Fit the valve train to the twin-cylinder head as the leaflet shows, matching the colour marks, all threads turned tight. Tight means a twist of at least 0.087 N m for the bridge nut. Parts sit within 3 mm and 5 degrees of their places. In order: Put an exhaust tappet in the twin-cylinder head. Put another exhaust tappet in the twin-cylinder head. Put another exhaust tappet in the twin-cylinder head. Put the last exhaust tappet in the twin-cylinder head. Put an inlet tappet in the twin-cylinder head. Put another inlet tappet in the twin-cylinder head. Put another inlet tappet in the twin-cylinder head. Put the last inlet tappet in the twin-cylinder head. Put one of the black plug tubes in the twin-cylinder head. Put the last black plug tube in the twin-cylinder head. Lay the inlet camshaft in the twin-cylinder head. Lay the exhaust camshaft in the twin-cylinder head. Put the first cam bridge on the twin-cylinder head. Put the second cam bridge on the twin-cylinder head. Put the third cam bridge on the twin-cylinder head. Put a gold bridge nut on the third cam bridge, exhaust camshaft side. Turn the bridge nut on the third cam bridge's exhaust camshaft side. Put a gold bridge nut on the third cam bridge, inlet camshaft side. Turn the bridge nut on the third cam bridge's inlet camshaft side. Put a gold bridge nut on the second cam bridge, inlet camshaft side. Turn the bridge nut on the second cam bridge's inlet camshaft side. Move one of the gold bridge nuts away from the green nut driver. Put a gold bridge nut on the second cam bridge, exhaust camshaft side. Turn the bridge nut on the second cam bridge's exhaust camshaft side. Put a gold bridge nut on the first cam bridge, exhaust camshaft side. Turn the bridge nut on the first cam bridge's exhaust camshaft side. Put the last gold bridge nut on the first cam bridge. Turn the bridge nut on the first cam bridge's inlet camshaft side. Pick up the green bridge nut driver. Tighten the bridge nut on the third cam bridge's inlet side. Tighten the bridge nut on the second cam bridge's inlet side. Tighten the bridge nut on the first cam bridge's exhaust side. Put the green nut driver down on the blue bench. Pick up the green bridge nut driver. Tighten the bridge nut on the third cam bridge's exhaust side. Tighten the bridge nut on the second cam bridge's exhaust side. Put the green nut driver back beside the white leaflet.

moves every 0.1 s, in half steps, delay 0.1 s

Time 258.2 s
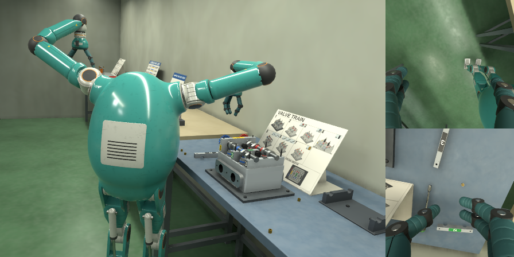C514 R556579672499600499435499576030t500476645i512523647m488523646e577521600 L345535705500600500599500490126t500575645i512426647m488426647e317511645

R510502511500512500500
R525504523500526500500
R539518537500540500500
R549534548499552498500
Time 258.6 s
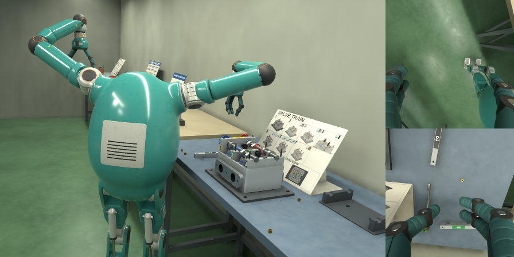C514 R560580675498600500446499584030t500476645i512523647m488523646e578522602 L345535705500600500599500490126t500575645i512426647m488426647e317511645

R552542549499560498500
R552544549499566498500
R551546548501570497500
R549548546501570497500
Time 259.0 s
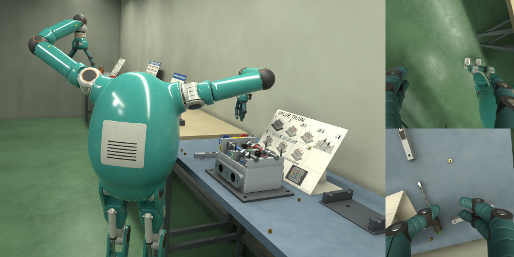C514 R571589687499600499491501600030t500476645i512523647m488523646e580527611 L345535705500600500599500490126t500575645i512426647m488426647e317511645

R549548546501570497500
R549550548501570497500
R547550547502570499500
R546550545502568499500
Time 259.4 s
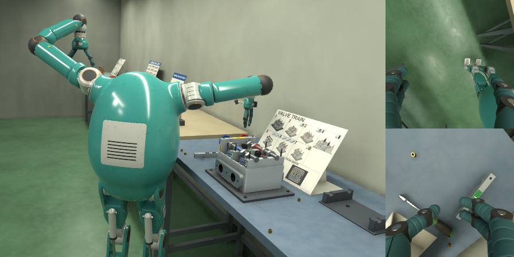C514 R582600697499600499543501590030t500476645i512523647m488523646e581535621 L345535705500600500599500490126t500575645i512426647m488426647e317511645

R548552544501564497500e495532551
R545554543501556497500e492530550
R537552538501544497500
R527548527502532499500
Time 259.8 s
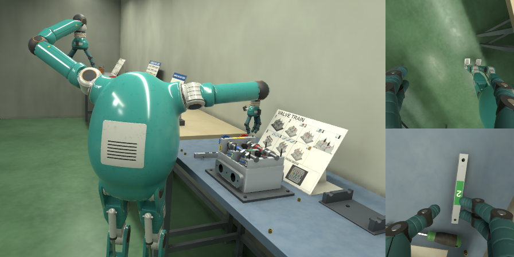C514 R592612707500600499579501561030t500476645i512523647m488523646e580543632 L345535705500600500599500490126t500575645i512426647m488426647e317511645

R516538515502516499500
R506530504
R500518500
hold
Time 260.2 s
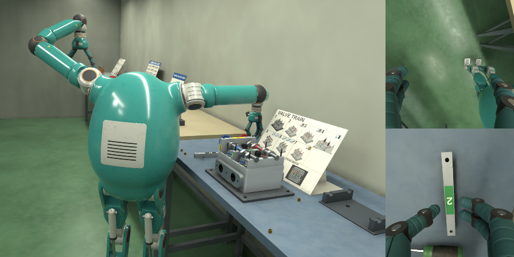C514 R594620709500600500585500552030t500476645i512523647m488523646e579548637 L345535705500600500599500490126t500575645i512426647m488426647e317511645

R500500500500500500500
hold
R500502500
R498512501
R496522501
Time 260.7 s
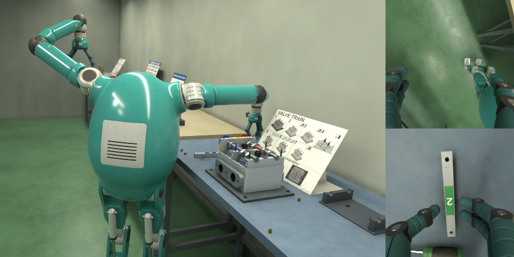C514 R594621709500600500585500552030t500476645i512523647m488523646e579548637 L345535705500600500599500490126t500575645i512426647m488426647e317511645

R498530501
R500534500
R500530500500502500500
R500520500
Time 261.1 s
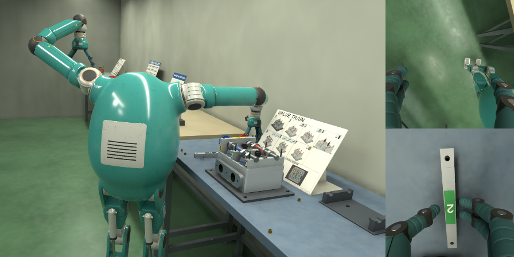C514 R594628709500600500585500552030t500476645i512523647m488523646e579551638 L345535705500600500599500490126t500575645i512426647m488426647e317511646

R500510500
hold
hold
Rt500508500i500495500m500492500
Rt500510500m500490500
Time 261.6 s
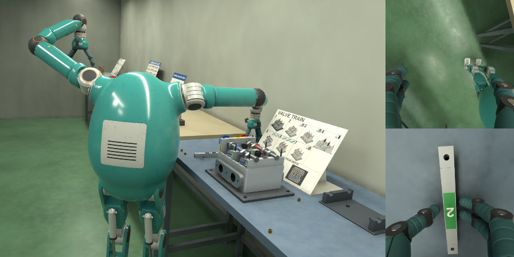C514 R594630709500600500586500552030t500476645i512523647m488523646e579552638 L345535705500600500599500490126t500575645i512426647m488426647e317511645

Rt500505500i500495500m500495500
Rt500504500i500495500m500495500
Rt500500499i500495500m500500499
Rt500504499i500498499m500496499
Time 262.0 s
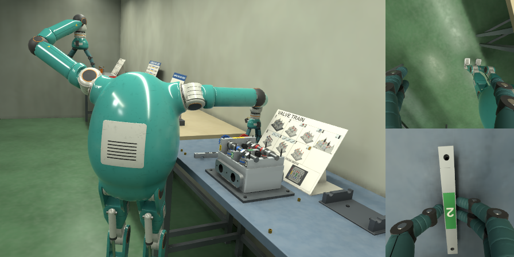C514 R594630709500600500586500552017t500483646i512517647m488516647e579552638 L345535705500600500599500490126t500575645i512426647m488426647e317511645

Rt500510496i500494497m500492497
Rt500516494i500490496m500488496
Rt500516493i500490496m500487495
Ri500489496
Rm500487495
hold
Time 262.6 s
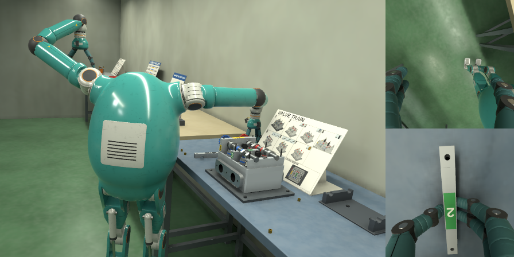C514 R594630709500600500586500552013t500486645i512516646m488515646e579552638 L345535705500600500599500490126t500575645i512426647m488426647e317511645

hold
R498478501
R498452501
R500422500
R499404498
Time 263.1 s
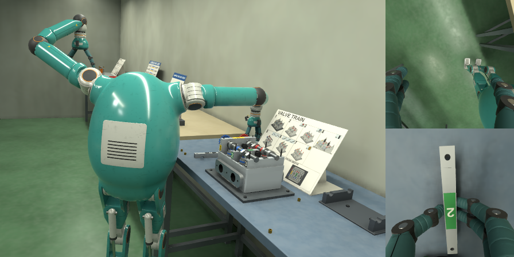C514 R594625710500600500586500552013t500486645i512516646m488515646e579550637 L345535705500600500599500490126t500575645i512426647m488426647e317511646

R499398498
R499398498
R498396501e494462502
R500396500e492460507
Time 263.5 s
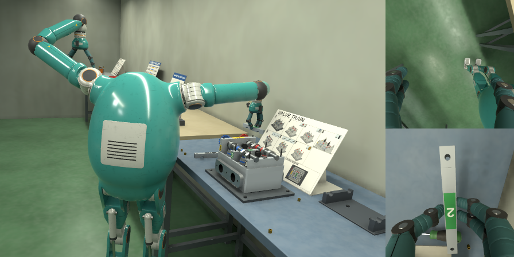C514 R594603709500600500586500552013t500486645i512516646m488515646e579543635 L345535705500600500599500490126t500575645i512426647m488426647e317511645

R500396500
R499400498
R500398500
R498400501
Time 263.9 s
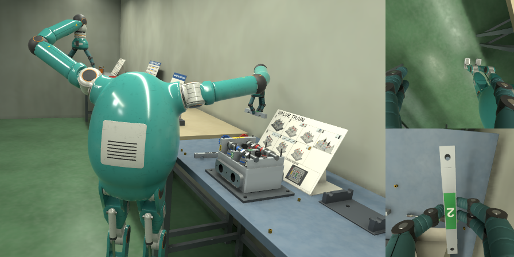C514 R594580709500600500586500552013t500486645i512516646m488515646e577535637 L345535705500600500599500490126t500575645i512426647m488426647e317511645

R498408501
R500422500
R500444500
R500464500
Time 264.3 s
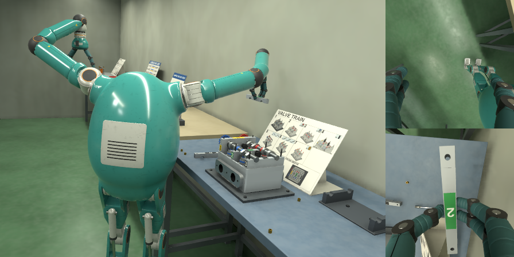C514 R594560710500600500586500552013t500486645i512516646m488515646e574529643 L345535705500600500599500490126t500575645i512426647m488426647e317511645

R500484500500500500500
hold
hold
B499500497
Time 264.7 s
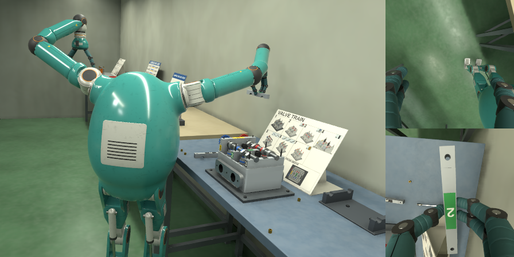C514 R594555710500600500586500552013t500486645i512516646m488515646e572527644 L345535705500600500599500490126t500575645i512426647m488426647e317511645

B496500490
R499498498 B492499479
B487499467
B483499457
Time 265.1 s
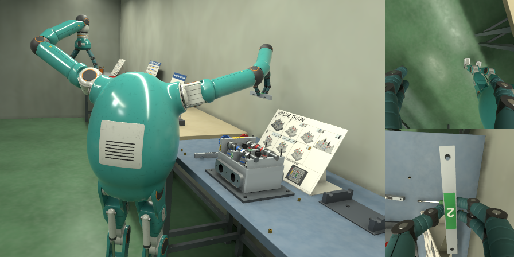C514 R598555701500600500588500548013t500486645i512516646m488515646e573527638 L349535708500600500599500485126t500575645i512426647m488426647e318511648

B480499448
B477499440
B474499433
B472499428
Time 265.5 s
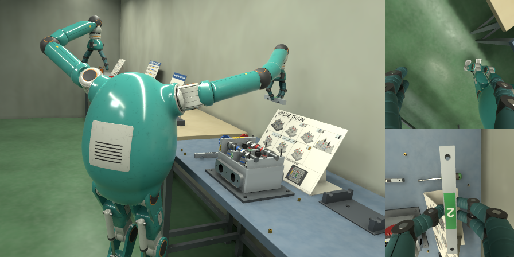C514 R610555664500600500595500533013t500486645i512516646m488515646e575527609 L366535713500600500595500469126t500575645i512426647m488426647e324511658

B471499424
B471499423
B471500424
B471500425
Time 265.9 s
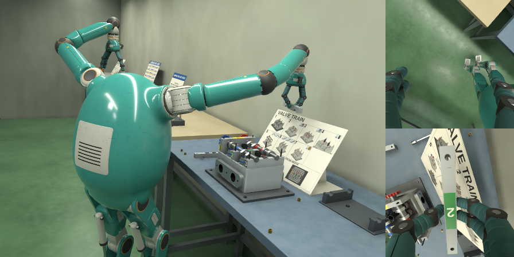C514 R617555610500600500600500510013t500486645i512516646m488515646e570527566 L390535714500600500585500448126t500575645i512426647m488426647e337511671

B472499428
B474499433
B477499439
B480499447
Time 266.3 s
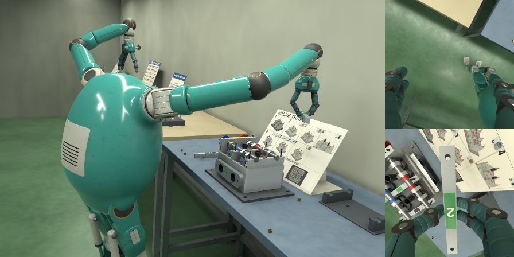C514 R611555561500600500599500488013t500486645i512516646m488515646e556527527 L412535711500600500572500431126t500575645i512426647m488426647e352511681

B484499457
B487499467
B491499477
B496500488
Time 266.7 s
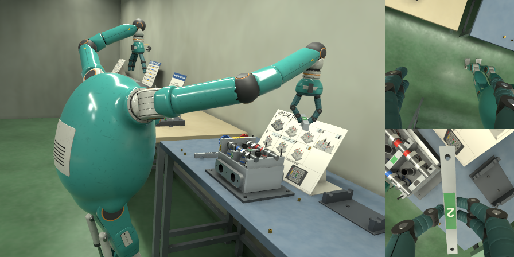C514 R603555534500600500597500476013t500486645i512516646m488515646e543527505 L425535708500600500563500422126t500575645i512426647m488426647e362511685

hold
hold
hold
hold
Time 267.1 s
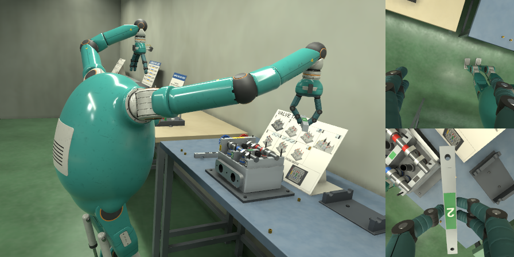C514 R603555532500600500597500475013t500486645i512516646m488515646e541527502 L426535708500600500562500422126t500575645i512426647m488426647e363511686

R498498499500498500500
R493496506500488500500
R487494514500476500500e494490493
R478498523500460500500e492490488
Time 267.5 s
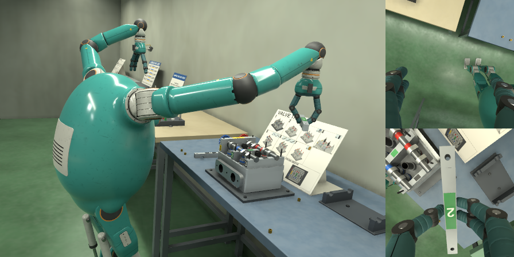C514 R602555533500600500598500481013t500486645i512516646m488515646e541527502 L426535707500600500562500422126t500575645i512426647m488426647e363511686

R469504530500448500500
R464512536500440500500
R463514538500434500500 L500500500
R460518539500430500500
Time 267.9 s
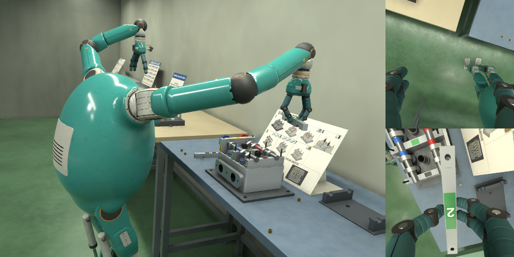C514 R595557540500600500598500522013t500486645i512516646m488515646e539527498 L426535707500600500562500422126t500575645i512426647m488426647e363511686

R460520539502430501500
R462522540502430501500
R462524540500430500500
R462524540500430500500
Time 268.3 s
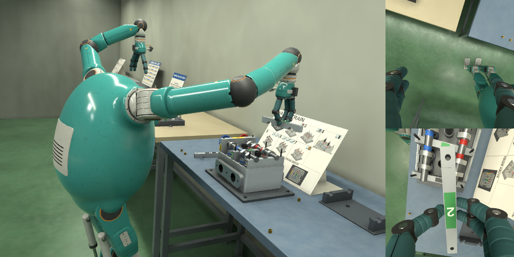C514 R586562548500600500572500569013t500486645i512516646m488515646e539529496 L426535707500600500562500422126t500575645i512426647m488426647e363511686

R463524538500432500500e499502497
R463524538500432500500
R464524536499432502500
R464528536501430503500
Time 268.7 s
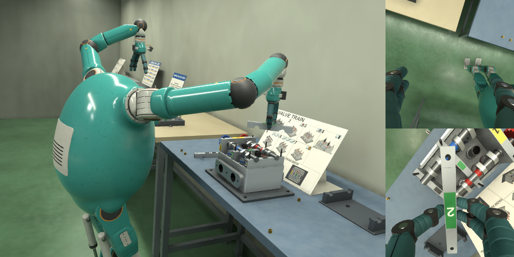C514 R577567557501600500527500596013t500486645i512516646m488515646e539530495 L426535707500600500562500422126t500575645i512426647m488426647e363511686

R464528536502432501500t500514494m500486494
R464528536500438500500
R466530535500444500500
R472532529500456500500
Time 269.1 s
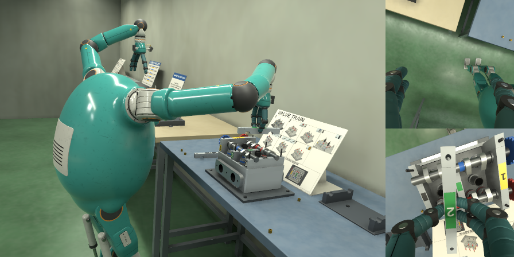C514 R569574565500600500477500597013t500486645i512516646m488515646e540533497 L426535707500600500562500422126t500575645i512426647m488426647e363511686

R479532521500470500500
R488526512500484500500
R496520505
R500512500
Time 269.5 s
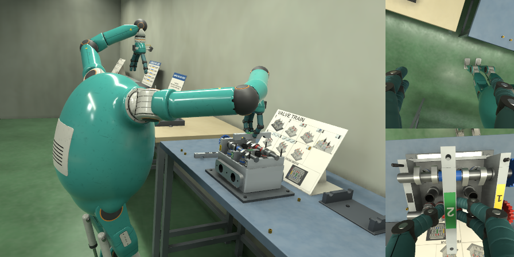C514 R565580569500600500458500591013t500486645i512516646m488515646e542536499 L426535708500600500562500422126t500575645i512426647m488426647e363511686

hold
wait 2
R500500500
R501504503501498503500
R503508503
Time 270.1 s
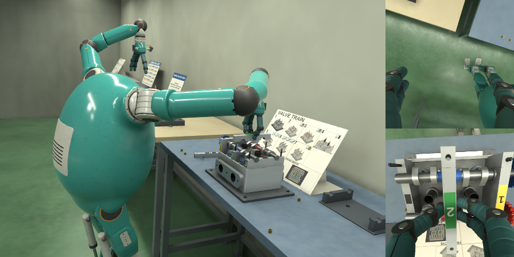C514 R565582569500600500459500591013t500486645i512516646m488515646e542536498 L426535707500600500562500422126t500575645i512426647m488426647e363511686

R503510503
R502508501
R502506501
hold
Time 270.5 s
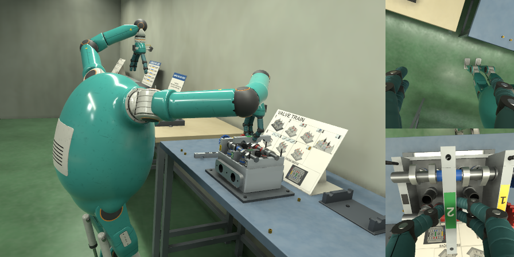C514 R566584569499600501458499591013t500486645i512516646m488515646e542537499 L426535708500600500562500422126t500575645i512426647m488426647e363511686

Re499494502
R499500502
R499500502
R497502501499500502500
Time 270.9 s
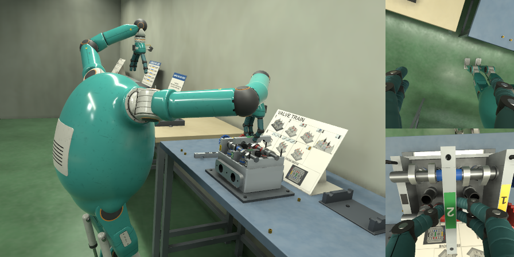C514 R566584570499600501458499591013t500486645i512516646m488515646e542537499 L426535707500600500562500422126t500575645i512426647m488426647e363511686

R498500499
R499500497
hold
R501500498
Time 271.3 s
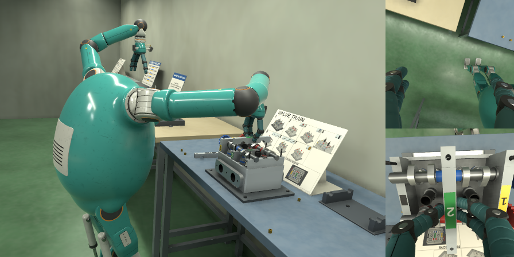C514 R566585570498600500458499591013t500486645i512516646m488515646e542537499 L426535708500600500562500422126t500575645i512426647m488426647e363511686

R503502499
R502506501
R500510500
R500512500
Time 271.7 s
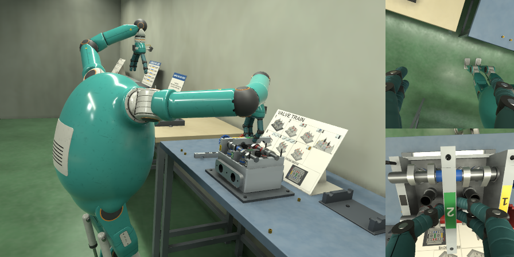C514 R566585570498600501458499591013t500486645i512516646m488515646e542537499 L426535708500600500562500422126t500575645i512426647m488426647e363511686

R500510500
R500510500
R500510500
R500510500
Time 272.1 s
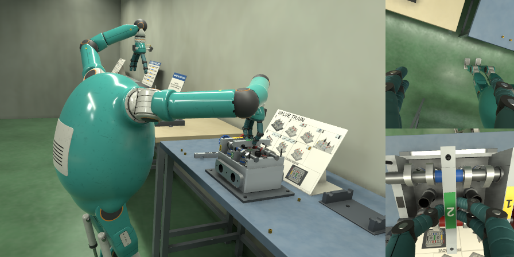C514 R566588570498600501458499591013t500486645i512516646m488515646e542538499 L426535708500600500562500422126t500575645i512426647m488426647e363511686

R500510500
R500510500
R500510500
R500510500
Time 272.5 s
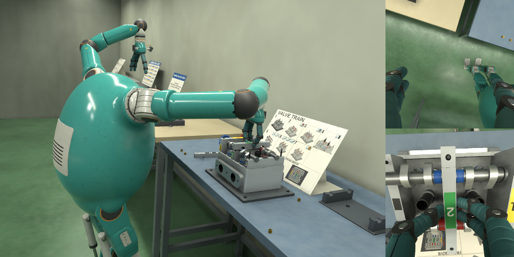C514 R566590570498600500458499591013t500486645i512516646m488515646e542539499 L426535708500600500562500422126t500575645i512426647m488426647e363511686

R500508500
R500504500
R500502500
hold
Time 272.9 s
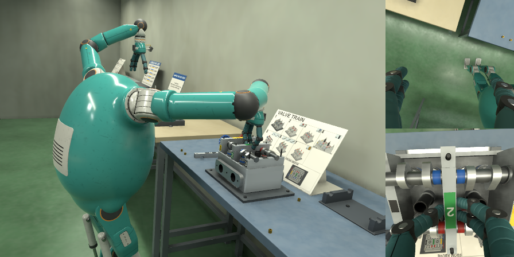C514 R566592570498600500458499591013t500486645i512516646m488515646e542540498 L426535707500600500562500422126t500575645i512426647m488426647e363511686

hold
R500500500500498500500t500510496i500492498m500490497
R500500500500496500500t500503499i500498499m500497499
R500500500500494500500t500499500i500501500m500501500
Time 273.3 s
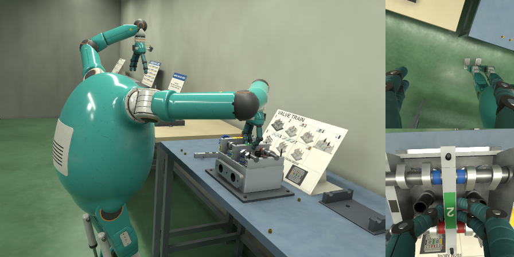C514 R566592570498600501457499590013t500485645i512516646m488515646e542540498 L426535707500600500562500422126t500575645i512426647m488426647e363511686

R500494500t500498500i500502500m500502500
R500476500500498500500t500497500i500503500m500504500
R496458505t500501500i500499500m500500499
R485452528t500495500i500505500m500505500
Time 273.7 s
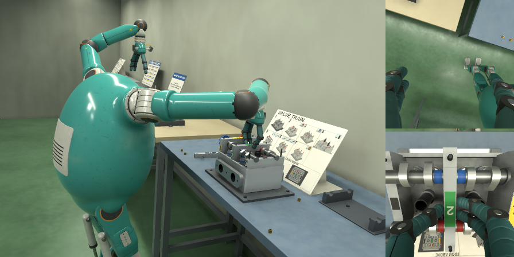C514 R566590570498600501455499589018t500483645i512518646m488517646e542539499 L426535708500600500562500422126t500575645i512426647m488426647e363511686

R472456557500502500500t500494500i500504500
R464474580m500505501e520494566
R459496589498504499500i500502500e520498577
R459512589498506499500
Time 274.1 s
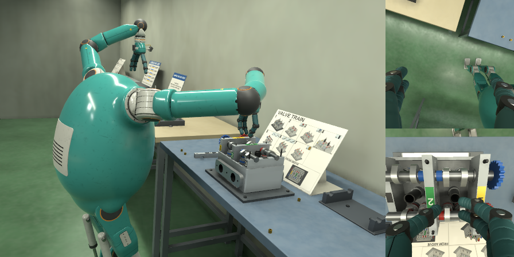C514 R560581581498600501455499589027t500477645i512522646m488521646e545537508 L426535707500600500562500422126t500575645i512426647m488426647e363511686

R459516589501506498500i500501500
R458524588500506500500
R458526588500506500500
R460530587501506498500
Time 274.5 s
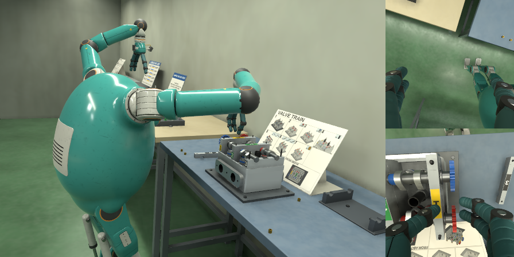C514 R551585600499600500459500591029t500476645i512523646m488522647e548540527 L426535707500600500562500422126t500575645i512426647m488426647e363511686

R461534586
R460538583503504499500e489514578
R461542581502506501500
R463548582500506500500
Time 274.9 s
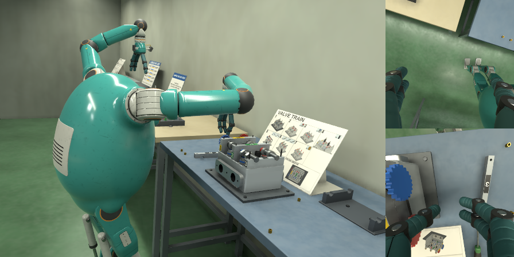C514 R542593619499600500463500593029t500476645i512523646m488522647e546543545 L426535708500600500562500422126t500575645i512426647m488426647e363511686

R464554578501506498500
R467560573501506498500
R471566564
R477570547503502499500
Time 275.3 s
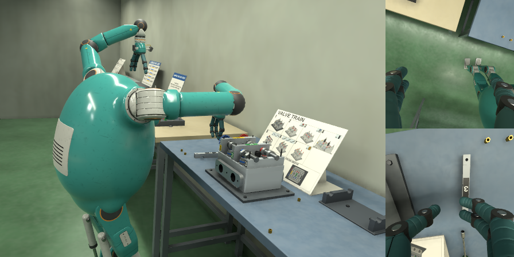C514 R534604637500600499467501595029t500476645i512523646m488522647e541550562 L426535708500600500562500422126t500575645i512426647m488426647e363511686

R486568531503502499500
R493554515
R498538504
R501520498
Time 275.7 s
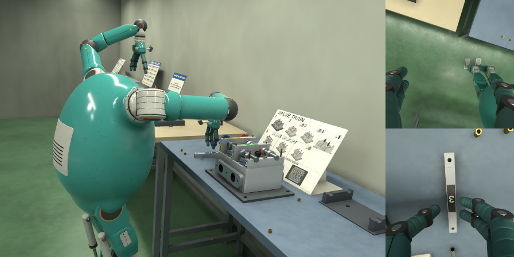C514 R530618644500600500469500595029t500476645i512523646m488522647e537557569 L426535708500600500562500422126t500575645i512426647m488426647e363511686

hold
hold
R499510502e498498504
R497522503e498504505
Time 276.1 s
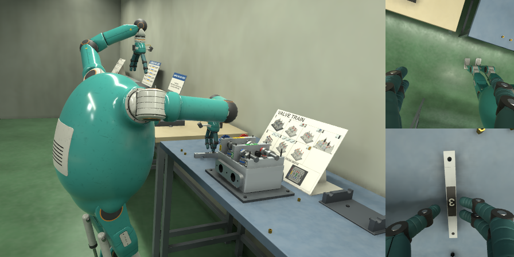C514 R530621644500600500468500595029t500476645i512523646m488522647e537559569 L426535707500600500562500422126t500575645i512426647m488426647e363511686

R497530503
R499534502500502500500
R500526500
R500518500
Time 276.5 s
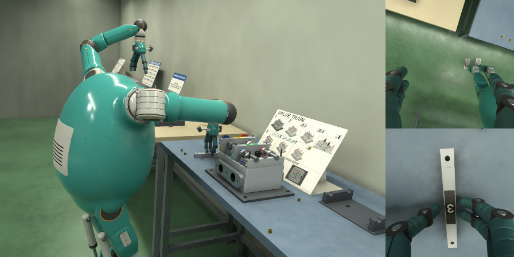C514 R530627645500600500469500595029t500476645i512523646m488522647e536561570 L426535708500600500562500422126t500575645i512426647m488426647e363511686

R500510500
hold
hold
Rt500504500i500496500m500495500
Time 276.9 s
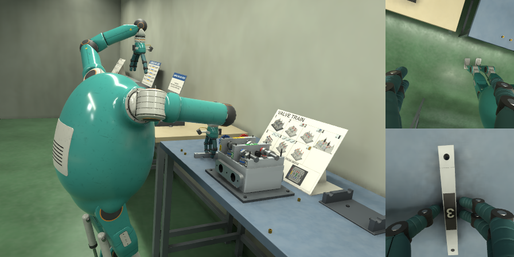C514 R529630644500600500469500595029t500476645i512523646m488522647e536563570 L426535707500600500562500422126t500575645i512426647m488426647e363511686

Ri500490500
Rt500505500i500494500m500495500
Rt500505500i500495500m500495500
Rt500504500i500499500m500495500
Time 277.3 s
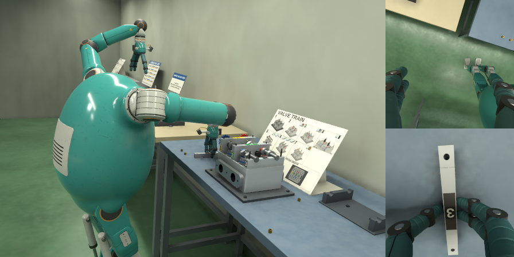C514 R529630644500600500469500595020t500481645i512517647m488518647e536563570 L426535707500600500562500422126t500575645i512426647m488426647e363511686

Rt500502500m500498500
Rt500503499i500496499m500497499
Rt500509496i500492497m500492497
Rt500515493i500487495m500488495
Ri500489495
Rt500515494i500488496m500488495
